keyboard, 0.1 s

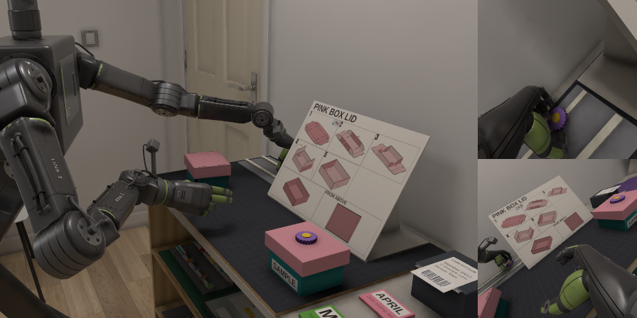R -73 475 1132, 34 42 84, 92 0 -38, 82, tips 15 -2 125, 23 96 125, 6 95 125, -10 41 66, -21 39 60. L 176 542 1450, 0 100 0, -98 0 -21, 30, tips 16 -15 107, 16 -78 108, 6 -44 74, -10 -40 66, -21 -39 59. Base. Camera 1362, 0 32 95, 100 0 0

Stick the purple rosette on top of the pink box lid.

L> x5 thumb 0 4 0 index 0 -3 0
